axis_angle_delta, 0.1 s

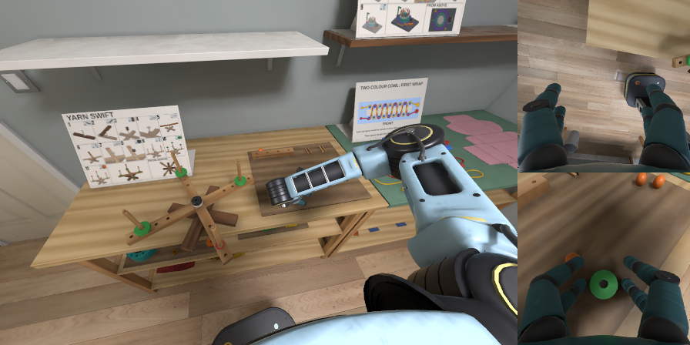R 474 -305 37, 38 -57 -73, -83 -56 0, 53, tips 19 -34 131, 19 35 131, -19 34 131, -19 -34 131. L 431 517 282, 0 0 -100, 0 -100 0, 112, tips 19 66 131, 19 -66 131, -19 -66 131, -19 66 131. Base. Head -19 46. Camera 129 -25 591, 65 -23 -73, -33 -94 0

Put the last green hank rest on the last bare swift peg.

right position: 0.0 0.0 -0.2; rotation: -0.20 -0.72 0.67 0.2; gripper: 5.2; thumb: 0.0 0.0 0.0; index: 0.0 0.0 0.0; middle: 0.0 0.0 0.0; ring: 0.0 0.0 0.0
left position: 0.0 0.0 0.0
base: 0.0 0.0 0.0
head: -0.1 0.0
